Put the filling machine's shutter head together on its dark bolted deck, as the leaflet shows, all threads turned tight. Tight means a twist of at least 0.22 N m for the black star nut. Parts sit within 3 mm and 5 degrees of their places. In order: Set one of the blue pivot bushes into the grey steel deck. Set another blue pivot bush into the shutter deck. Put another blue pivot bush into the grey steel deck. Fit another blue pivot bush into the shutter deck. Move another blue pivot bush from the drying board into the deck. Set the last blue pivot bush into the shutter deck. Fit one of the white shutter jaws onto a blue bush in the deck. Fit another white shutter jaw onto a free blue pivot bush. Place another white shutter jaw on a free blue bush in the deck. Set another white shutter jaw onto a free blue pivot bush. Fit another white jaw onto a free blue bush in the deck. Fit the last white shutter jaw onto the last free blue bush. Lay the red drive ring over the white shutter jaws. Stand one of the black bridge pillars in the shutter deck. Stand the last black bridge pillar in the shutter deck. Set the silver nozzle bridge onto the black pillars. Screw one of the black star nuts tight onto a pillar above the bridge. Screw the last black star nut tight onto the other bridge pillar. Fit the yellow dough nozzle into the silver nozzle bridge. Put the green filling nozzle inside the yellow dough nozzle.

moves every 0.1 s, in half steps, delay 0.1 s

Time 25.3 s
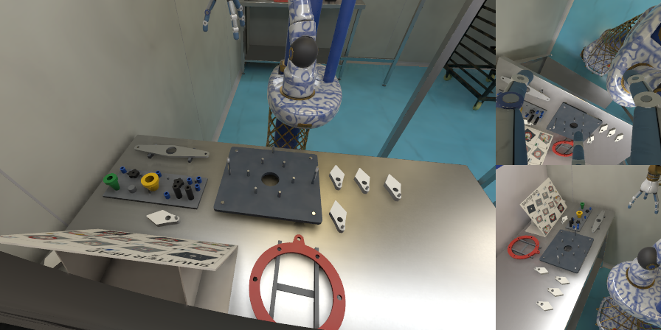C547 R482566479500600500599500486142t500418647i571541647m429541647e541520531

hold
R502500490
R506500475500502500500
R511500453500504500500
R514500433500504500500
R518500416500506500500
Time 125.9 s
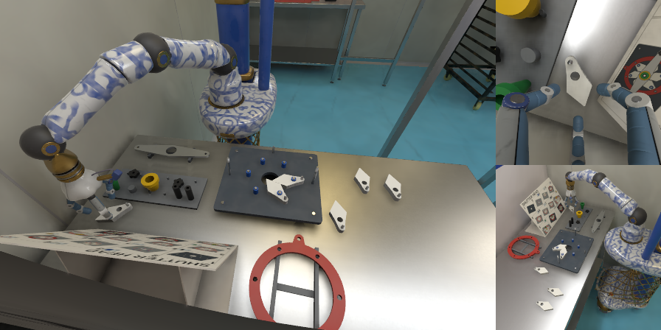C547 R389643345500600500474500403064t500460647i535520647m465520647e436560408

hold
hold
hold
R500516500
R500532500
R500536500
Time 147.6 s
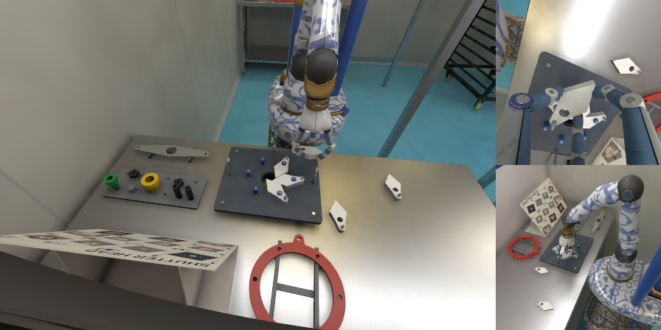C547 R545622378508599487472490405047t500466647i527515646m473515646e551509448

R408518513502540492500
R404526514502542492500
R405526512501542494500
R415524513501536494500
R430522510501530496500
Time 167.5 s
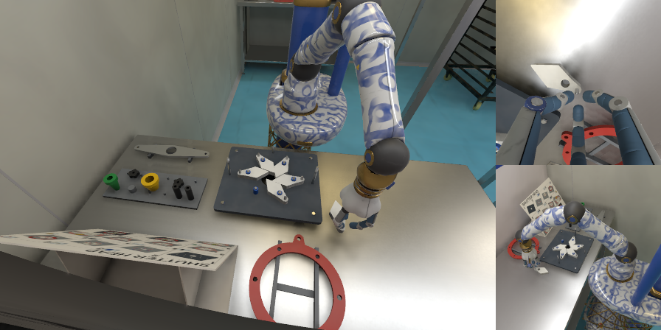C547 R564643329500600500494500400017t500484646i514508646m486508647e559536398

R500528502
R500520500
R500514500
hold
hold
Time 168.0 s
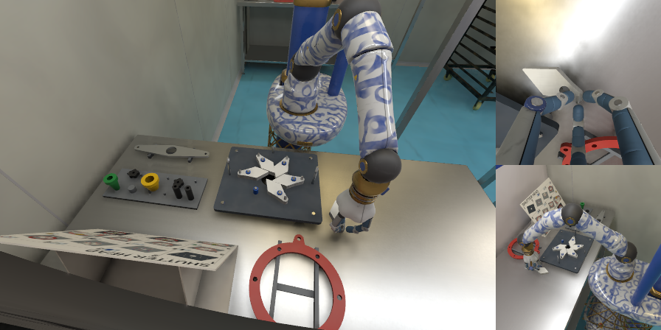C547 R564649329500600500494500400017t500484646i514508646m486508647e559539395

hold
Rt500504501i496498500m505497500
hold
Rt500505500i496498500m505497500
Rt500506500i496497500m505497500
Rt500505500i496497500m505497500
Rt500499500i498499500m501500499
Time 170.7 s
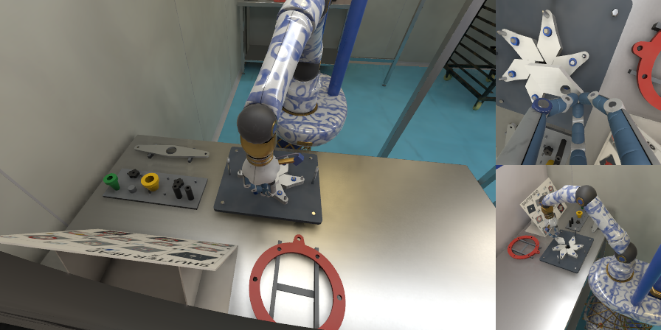C547 R505628349508599515458517411002t500491646i508505646m492504646e533532405

R476522507504504501500
R491516502m521489485
R500510502
R502504500
hold
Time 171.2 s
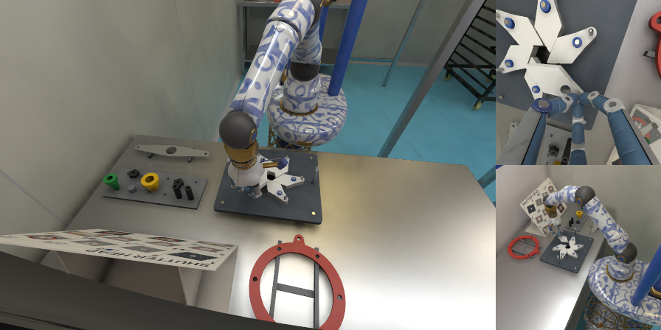C547 R499633351509598517454519413002t500491646i508505646m492504646e530535403

hold
R500500500
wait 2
R500502500500496500500
R500506500504490501500
R500508500504490501500
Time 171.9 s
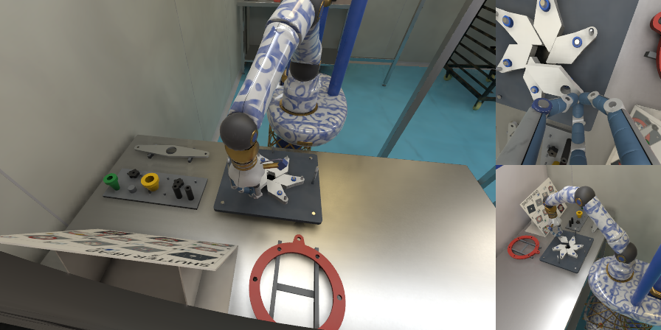C547 R499634351508598517456519412002t500491646i508505646m492504646e530535403

R500510498502494500500
R500510500
R500510500
R501508502
hold
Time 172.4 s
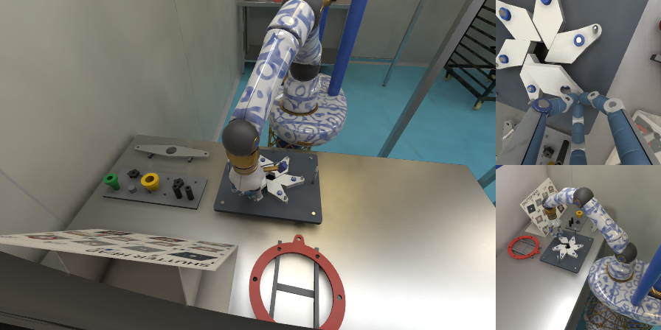C547 R499636351507598519459520411002t500492646i508505646m492504646e530537401

R503502505
R503502505
R503502505
R503500505495500503500
R503498505488500507500
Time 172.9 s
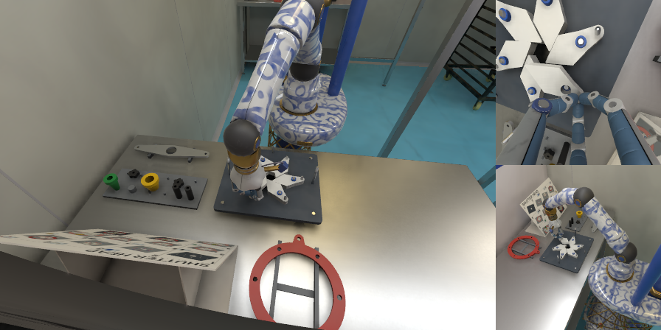C547 R499637352507598519459520411002t500492646i508505646m492504646e530536402

R503498507483500510500
R503500507481500510500
R503500505484500508500
R501502502488500507500t500515491i480488485m522490485
R500506502
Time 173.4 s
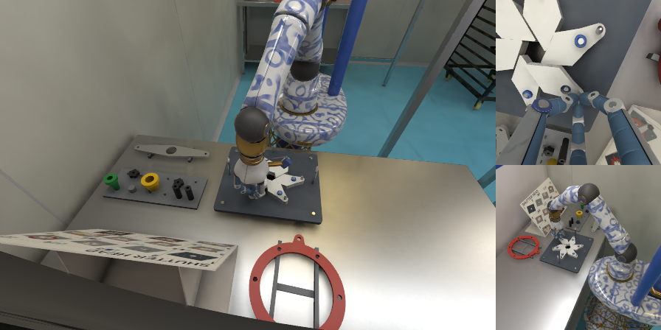C547 R500637353498600504458503409002t500492646i508505646m492504646e533529408

R500510500
R500512500
R500512500
R500510500
R500500500
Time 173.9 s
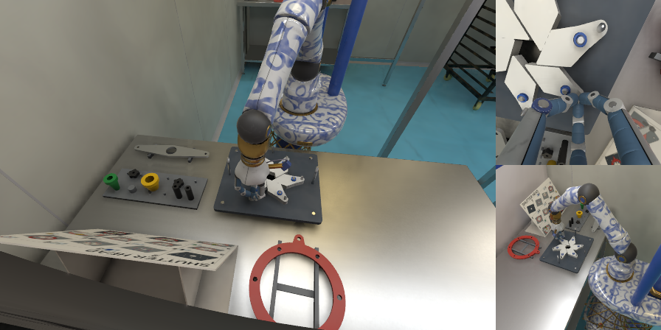C547 R500640353497600503458502409002t500491646i508505646m493504646e534529408

hold
hold
hold
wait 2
R500498500t500514492i482489487m519491487
Rt500506497i491495495m509496495
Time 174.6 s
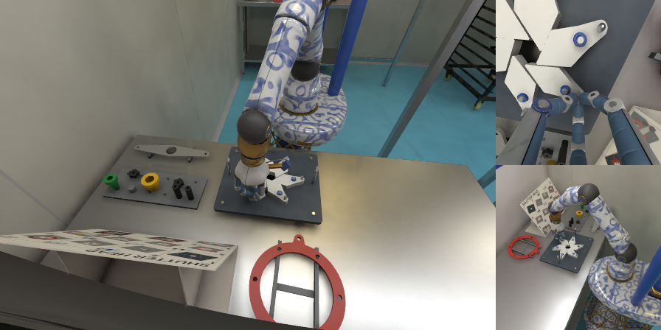C547 R500640353497600503458502409002t500491646i508505646m493504646e534529408

Rt500499500i500500501m500500501
Ri501500500m499500500
R500498500t500499499i501501499m499501499
R500496500t500499499i502501499m499501499
R500486502t500497499i503502499m497502499
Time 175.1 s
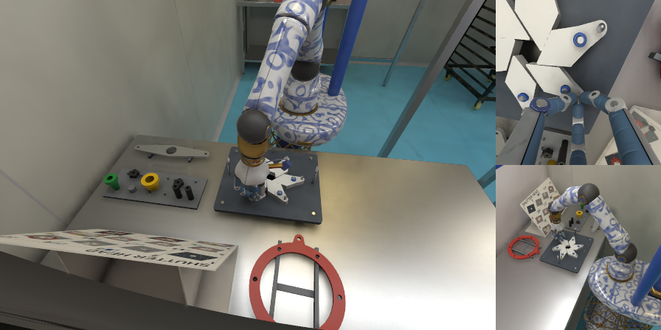C547 R500639353497600503458502409007t500489646i510506646m490505647e534529408

R500476502t500494500i505503500m495503500
R500468500t500495501i504502501
R500466498
R500476500
hold
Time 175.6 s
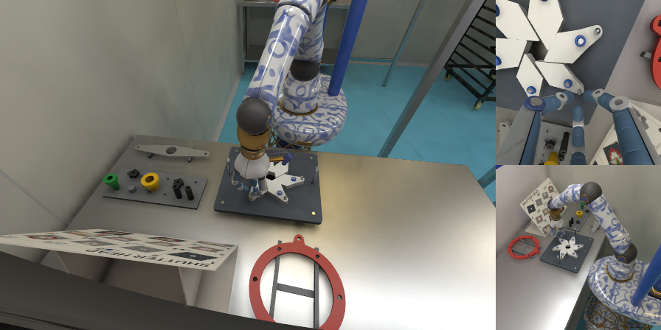C547 R500632353497600503458502409018t500483646i515508646m486508646e535527411

hold
hold
R509498488500490500500t500505500i496498500m504498500
R517498473500478498500
R527502455500464498500t500505500i496498500m504498500
R535508440499452498500t500502499i497499499m502499499
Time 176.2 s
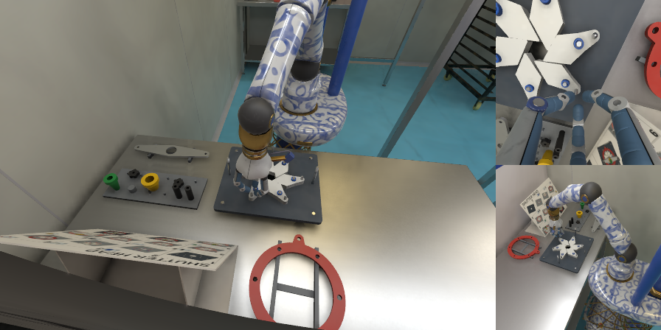C547 R501632350498600503465502406012t500486647i513507647m488507647e535527410

R545512424499440498500t500507497i491495495m509495495
R551514415499432498500t500501499i498499499m502499499
R554516410499428496500t500506497i492495496m508496496
R554516410497428495500t500506497i493496496m507496496
R552518410497428497500t500510495i487493492m513493492
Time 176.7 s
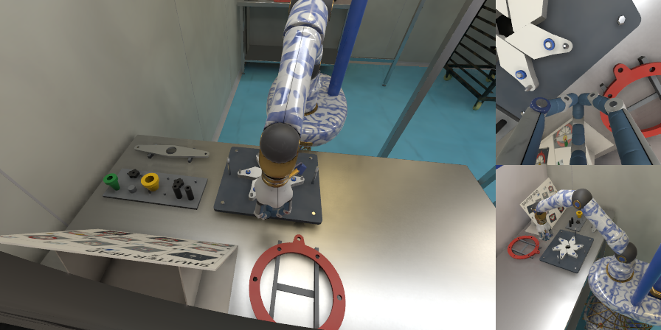C547 R513635330499600502519503402001t500491645i507504644m493504644e534537399

R552516412496428499500t500505498i494497496m506496496
R548516421497436497500t500497503i503502503m497502503
R540518435497448497500t500499501i500500501m500500501
R527520455496464499500t500498501i502501502m498502502
R514522475498480500500
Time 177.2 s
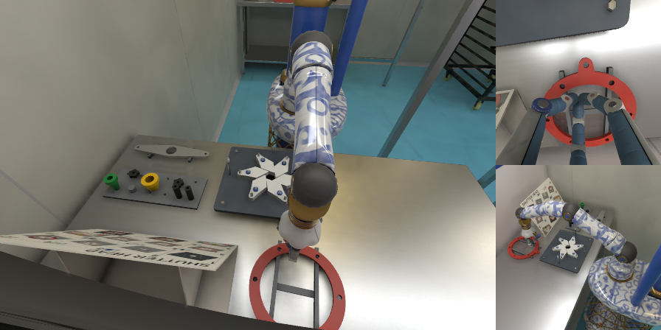C547 R525639309500600501571501430002t500491646i508504646m492504646e536556386

R505520489498492500500
R501514496
R500506500
hold
hold
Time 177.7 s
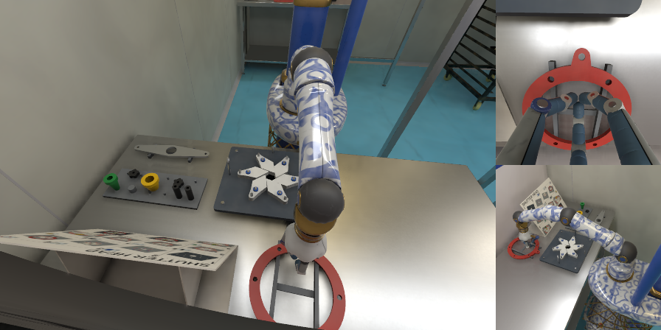C547 R528644305500600500578500437004t500490646i508505646m491505646e536561384

hold
R499512506
R498524510
R499526506
R500522502
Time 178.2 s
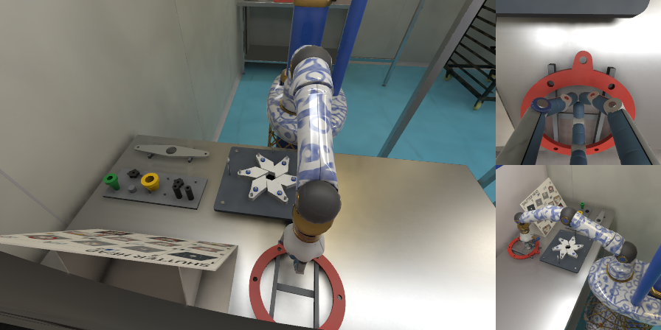C547 R527647307500600500578500437004t500490646i509505646m491505647e536561384

R500514500
R500506502
R501502506
R501500513
R504498519
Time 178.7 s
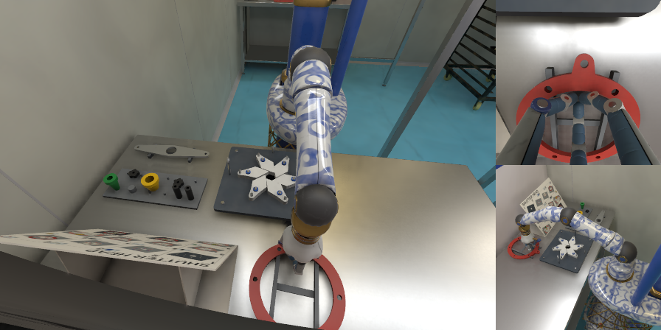C547 R527650307500600500578500437004t500490646i509505646m491505647e536561384

R504498526
R506498528
R506500528
R505500524t500499501i501500500
R502500517
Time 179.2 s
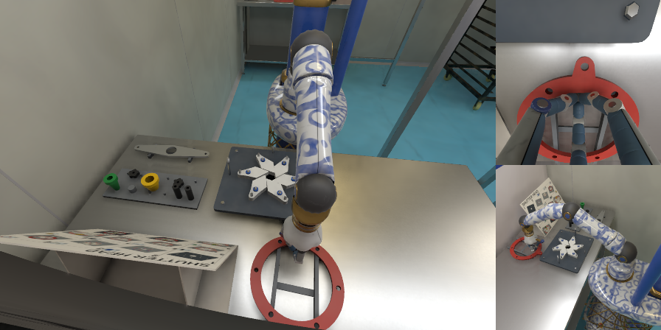C547 R528649314500600499577499437004t500490646i508505646m491505647e535554387

hold
hold
hold
R500482500t500493500i506503500m495502500
R501466496t500486500i512507500m490505500
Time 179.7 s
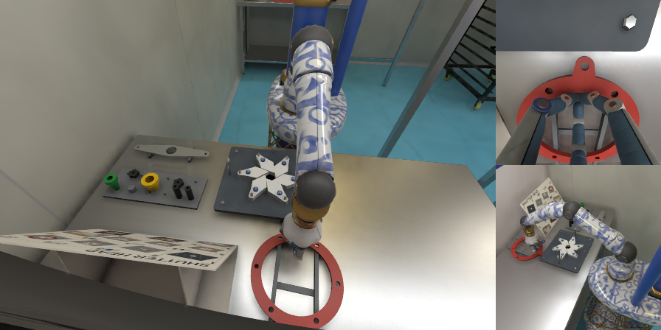C547 R528649315500600500577500437005t500489647i509505646m491506647e535552388

R496458474500506500500t500481499i515509500m486508500
R492460449500510500500t500484499i515509500m484509500
R488470429500514500500t500485500i515509500m484509500
R487482427498514501500t500485500i515509500m484509500
R490500446498512501500t500484500i516509500m484509500
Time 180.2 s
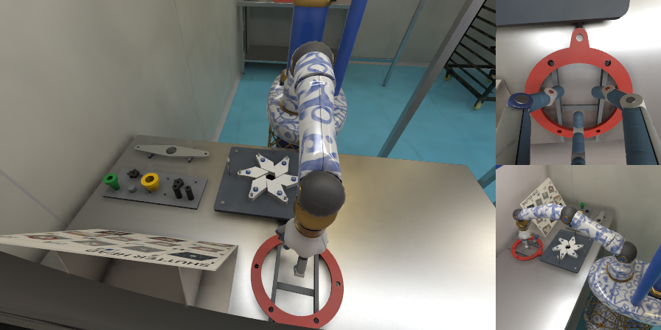C547 R527640304500600500572500431053t500464646i530517646m471517646e536559385

R494514466t500483500i516509500m484509500
R495516485t500483500i516509500m484510500
R497514493t500483500i516509500m484510500
R500508498t500483500i516509500m484509500
R500502500500502500500t500485500i514508500m486508500
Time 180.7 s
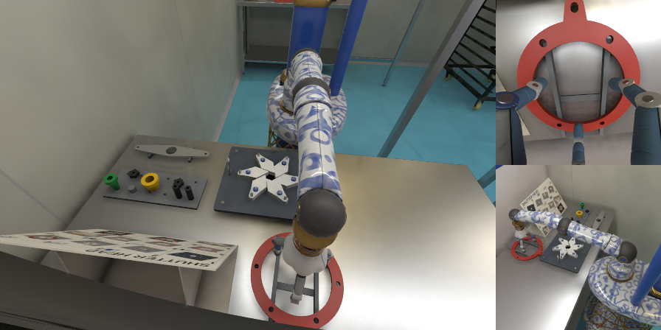C547 R526642298500600499570499428109t500437647i554531647m446531647e538577379

R500500500t500490500
Ri504502500
Rt500499500
Rt500501500
R500502500
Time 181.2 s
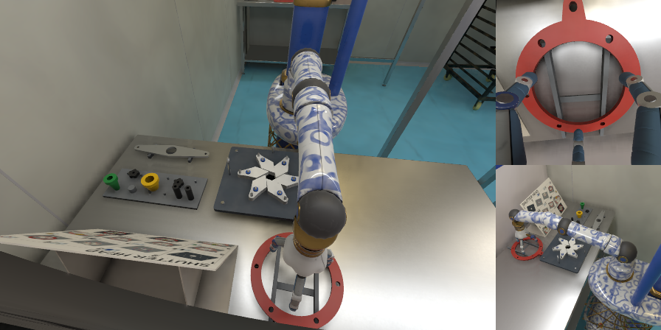C547 R526643298500600499569499428135t500424647i565537647m435538647e538578379

R500514500
R500528500
R500534500
R500532500
R500522500
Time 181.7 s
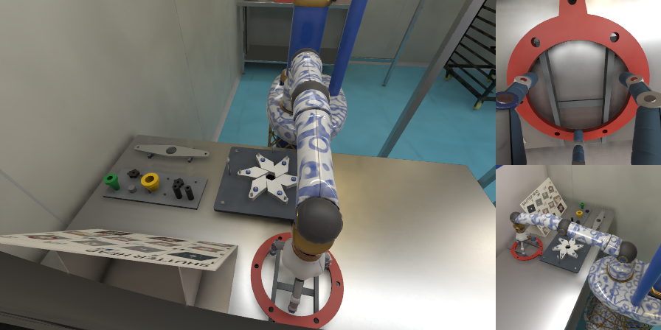C547 R526648298500600499569499428134t500425647i565537647m435538647e538579379

R500512500
hold
R500502500
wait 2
Rt500496500i503502500m497502500
hold
Rt500496500i503502500m496502500
Ri503502499m495502499
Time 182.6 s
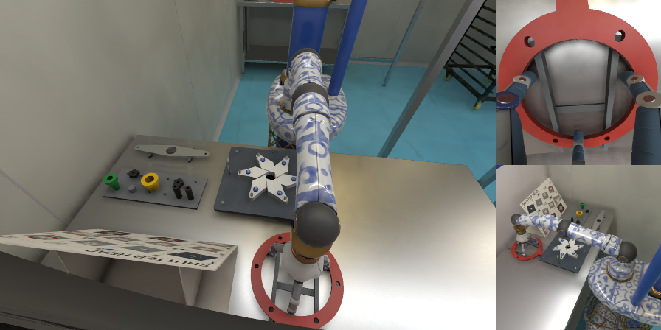C547 R526651298500600499569499428139t500423647i568539647m433539647e538581378

Rt500500501i504503499m493504498
Ri505503499m490506496
Rt500499500i506504498m487507493
Rt500496499i509505496m485507493
Rt500492497i514506493m485506492
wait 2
R500498500t500487495i510504495m492503496
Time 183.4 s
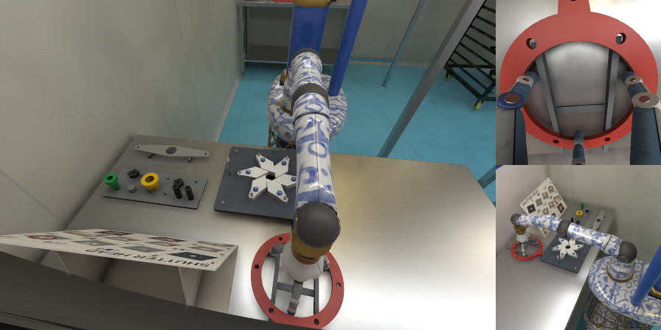C547 R526651298500600499569500428139t500424648i568540648m432540648e538581378

R500494500t500486494i514506493m487505494
R500482502t500485493i515506493m486506493
R499466504t500485493i514508493
R499446512t500487494i513510493
R496432526t500490495i512512493m486508493
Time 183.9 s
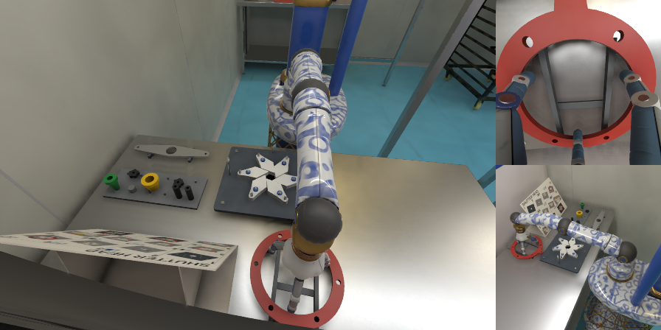C547 R526647298500600499569499428139t500421647i568537648m432538648e538578379

R493434554500498500500
R489448580
R487458600502496500500
R485462607
R486464610502498500500
